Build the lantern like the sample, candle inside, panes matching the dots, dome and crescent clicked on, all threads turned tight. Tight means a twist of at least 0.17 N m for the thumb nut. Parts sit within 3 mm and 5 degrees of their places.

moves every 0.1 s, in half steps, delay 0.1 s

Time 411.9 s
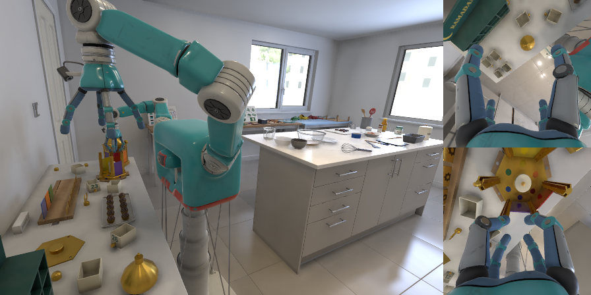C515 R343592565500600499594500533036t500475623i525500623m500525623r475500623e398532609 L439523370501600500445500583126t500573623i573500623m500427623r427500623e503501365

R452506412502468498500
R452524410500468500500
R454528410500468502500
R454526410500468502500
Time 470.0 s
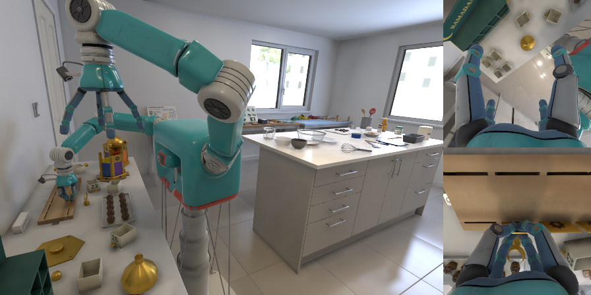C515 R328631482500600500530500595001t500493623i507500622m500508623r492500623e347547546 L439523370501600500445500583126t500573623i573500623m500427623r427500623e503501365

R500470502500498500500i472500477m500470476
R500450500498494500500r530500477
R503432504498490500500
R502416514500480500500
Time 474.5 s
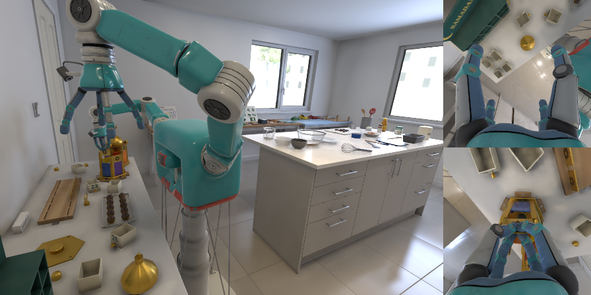C515 R332594562511599499432508573001t500494623i507500622m500508623r492500623e385532603 L439523370501600500445500583126t500573623i573500623m500427623r427500623e503501365

R498502502i472497477m501471478r529497477
R498502500500500502500i472497477m501471478r529497477
R500502498501500506500i472497477m501471478r529497477
R504502499501500508500i472497477m501471478r529497478
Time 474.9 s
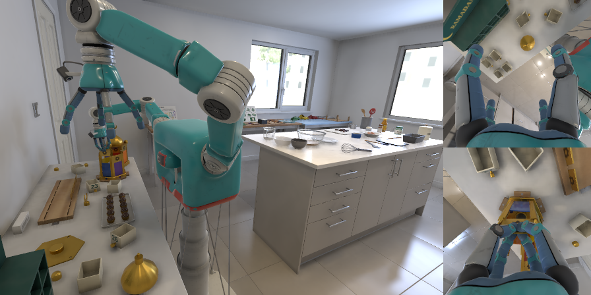C515 R331595562510600500432507573001t500494623i507500622m500508623r492500623e386532603 L439523370501600500445500583126t500573623i573500623m500427623r427500623e503501365

R504502499501500508500i472497477m501471478r529497478
R506504499499500508500i472497477m501471478r529497478
R506506501500500510500i472497477m501471478r529497477
R506508501501500508500i472497477m501471477r529497477
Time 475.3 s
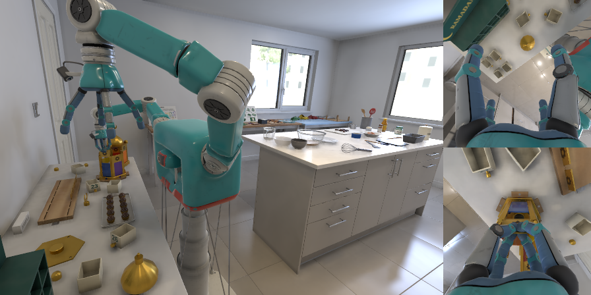C515 R332596562503600500432502573001t500494623i507500622m500508623r492500623e388532605 L439523370501600500445500583126t500573623i573500623m500427623r427500623e503501365

R504508499501500504500i472497477m501471478r529497477
R500508500i472497477m501471478r529497478
R500508502i472497477m501471478r529497478
R502506502i472497477m501471478r529497478
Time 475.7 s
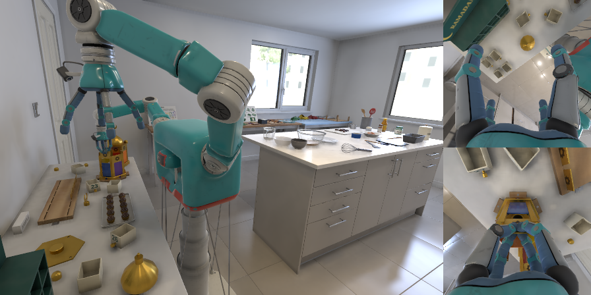C515 R332598562500600500432500573001t500494623i507500622m500508623r492500623e389532605 L439523370501600500445500583126t500573623i573500623m500427623r427500623e503501365

R502506500i472497477m501471478r529497478
R500508500i472497477m501471478r529497478
R500508500i472497477m501471478r529497478
R502508502i472497477m501472478r529497478
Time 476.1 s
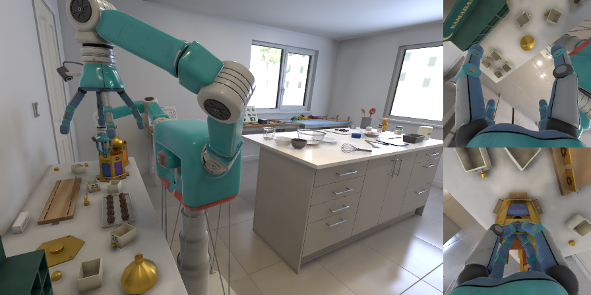C515 R332601562500600500432500573001t500494623i507500622m500508623r492500623e388532605 L439523370501600500445500583126t500573623i573500623m500427623r427500623e503501365

R502508502i472497477m501472478r529497478
R500508500500500502500i472497477m501472478r529497478
R500508500i472497477m501472478r529497478
R502506500t500523482i471497477m501472478r529497477
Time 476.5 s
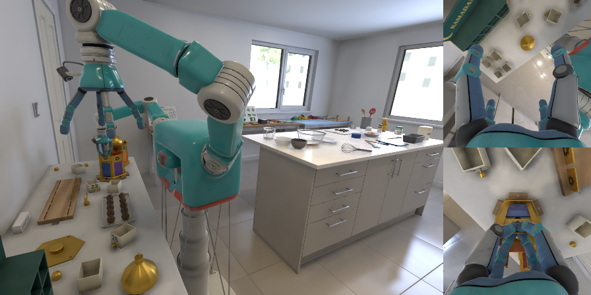C515 R332603562500600500432500573001t500494623i507500622m500508623r492500623e388532604 L439523370501600500445500583126t500573623i573500623m500427623r427500623e503501365

R502506500i471497477m501472478r529497477
R500508500i471497477m501472478r529497478
R500508500i472497476m501472478r529497477
R502504502i472497476m501472478r529496477
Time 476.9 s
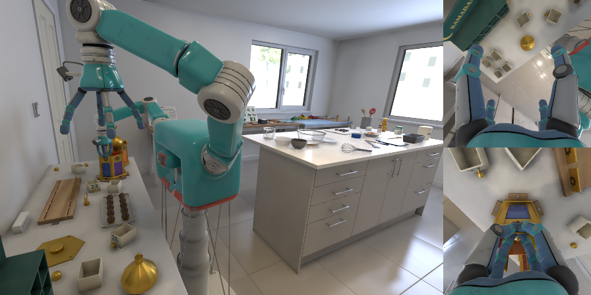C515 R332605562500600500432500573001t500494623i507500622m500508623r492500623e388532604 L439523370501600500445500583126t500573623i573500623m500427623r427500623e503501365

R502500502i472497476m501472478r529496477
Ri472497477m501472478r529496477
Ri472497477m501472478r529496477
Ri472497477m501472479r529496478
Rt500514492i483498489m501483490r517498490
R502498500t500501499i498500499m500498499r502500499
Rt500499500i501500500m500501500r499500500
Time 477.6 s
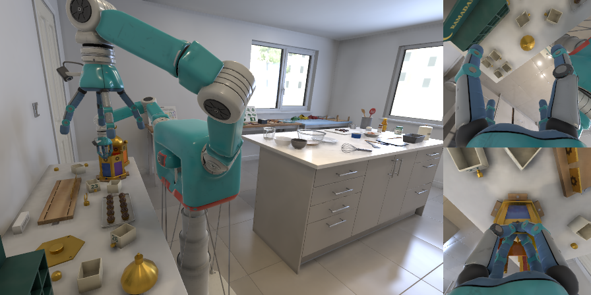C515 R332605562500600500432499573001t500493623i507500622m500508623r492500623e388532604 L439523370501600500445500583126t500573623i573500623m500427623r427500623e503501365

R500498500t500498500i502500500m500502500r498500500
R500492502t500497499i503500499m500503499r497500499
R502480502500502500500t500493499i507500499m500507499r493500499
R502460498500506500500t500483499i517500500m500516499r484500499
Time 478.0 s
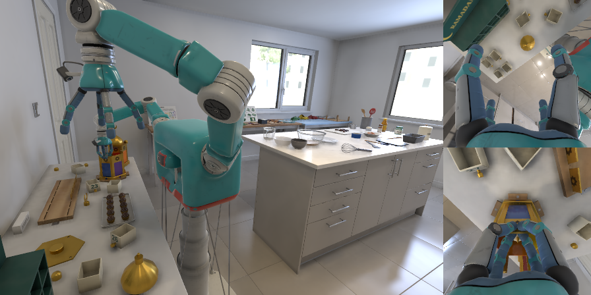C515 R332604562500600500432500574008t500490623i510500622m500511623r489500623e388532604 L439523370501600500445500583126t500573623i573500623m500427623r427500623e503501365

R499440494500512500500r486500500
R495438479500520500500t500491500i510500501m500509500r491500500
R490460451498530500500
R485490429500534500500
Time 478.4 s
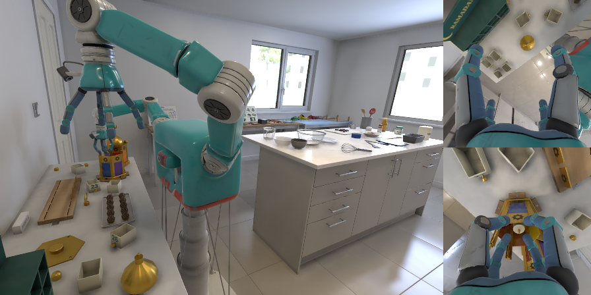C515 R332593558500600500442500581037t500475623i525500623m500525623r475500623e386531603 L439523370501600500445500583126t500573623i573500623m500427623r427500623e503501365

R483518420500536500500
R483534418500538500500
R485540419500538500500
R485540419500536500500e441508446
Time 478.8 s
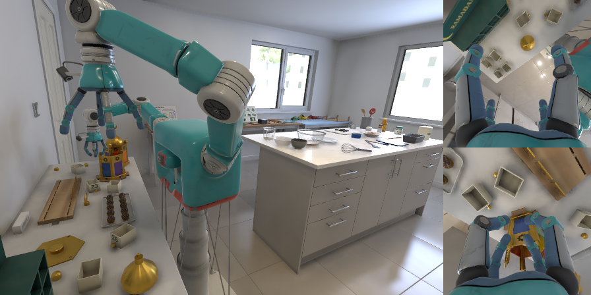C515 R328598540500600500466500594037t500475623i525500623m500525623r475500623e373533593 L439523370501600500445500583126t500573623i573500623m500427623r427500623e503501365

R485540419500536502500e444506442
R483540420500538502500e446510438
R485540419498538500500e450516437
R486540421498538500500e453518434
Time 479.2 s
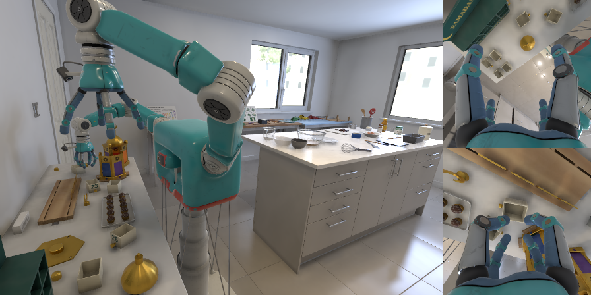C515 R324607522500600500494500600037t500475623i525500623m500525623r475500623e361535580 L439523370501600500445500583126t500573623i573500623m500427623r427500623e503501365

R486540421500536502500
R486540425500534502500
R488538433500530500500
R490532449498524500500
